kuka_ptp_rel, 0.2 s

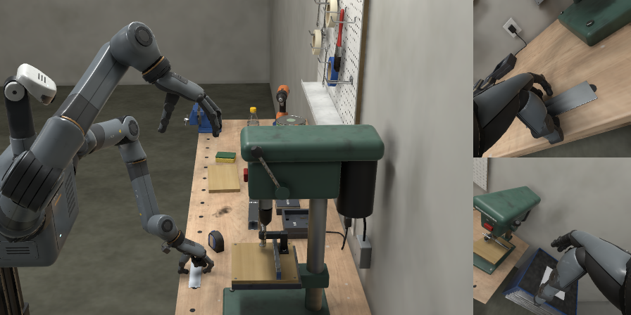R joints 130 78 -72 107 106 -98 60, 473 -145 742, 0 0 -100, 100 0 0, 96, tips 17 -13 122, 29 106 124, 6 107 125, -18 107 121. L joints 48 77 -116 98 -27 -32 143, 432 366 -1, 0 -1 -100, -98 -17 0, 30, tips 17 -15 108, 27 -78 109, 6 -44 75, -13 -40 67. Torso joints 869. Camera 574 -1389 1221, 0 91 -41, 100 -1 -1

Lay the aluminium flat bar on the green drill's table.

L: PTP_REL {A1 0.10, A2 0.08, A3 -0.01, A4 0.09, A5 0.12, A6 0.03, A7 -0.11}
L: GRIP(23.7)
L: SET_thumb({thumb_x -0.1, thumb_y -5.4, thumb_z -0.1})
L: SET_index({index_x -0.8, index_y 5.5, index_z -0.6})
